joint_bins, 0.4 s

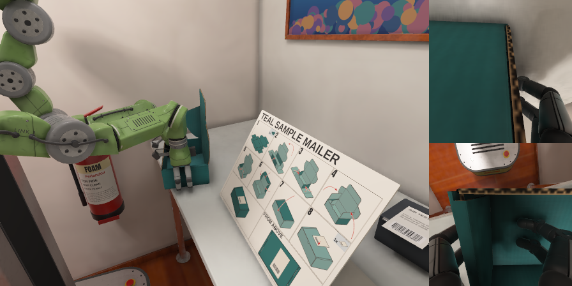R joints -33 -10 60 40 35 -108 -17, 438 36 2, 1 2 -100, 10 99 2, 50, tips 19 -33 132, 18 34 132, -18 33 132, -18 -33 131. L joints 12 -32 39 87 32 -71 -93, 492 241 15, 59 -6 -81, 12 99 1, 6, tips 19 10 127, 18 -12 126, -18 -12 127, -18 10 128. Torso joints 731. Base. Camera 375 -710 490, 22 88 -42, 96 -27 -7

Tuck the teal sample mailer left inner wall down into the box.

128 121 143 130 136 112 136 98 128 128 128 128 128 128 128 128 128 128 128 128 128 126 131 131 128 124 131 0 128 124 125 128 134 124 128 134 124 128 122 124 128 128 128 128
